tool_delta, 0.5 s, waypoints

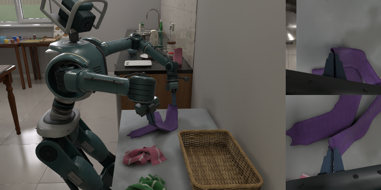R 38 558 1097, 24 96 17, 80 -29 52, 4. L 170 561 1327, 5 96 -28, -2 -28 -96, 2. Base. Camera 1395, 0 36 93, 100 1 0

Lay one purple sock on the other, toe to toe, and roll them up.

R544420516494502492502 L398484520493497491498 B500500500
